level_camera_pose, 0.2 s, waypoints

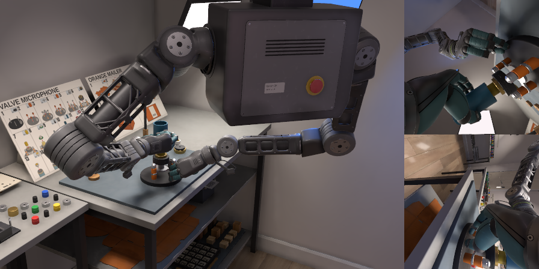R -75 701 1371, -58 62 53, -68 -2 -73, 5, tips 14 33 124, 15 61 125, 6 44 74, -10 40 66. L -126 567 1411, -7 0 100, -100 -1 -7, 43, tips 15 -17 124, 23 -75 125, 6 -75 126, -10 -42 56. Base. Camera 738, 1 37 93, 100 -3 0
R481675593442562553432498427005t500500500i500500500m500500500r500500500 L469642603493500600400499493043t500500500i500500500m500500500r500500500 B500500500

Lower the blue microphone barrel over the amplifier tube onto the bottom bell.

R482679592444564552432500427006t506499501i501502501m500500499 L469645603493500600400500493029t502471493i498515497m500515496r500501501
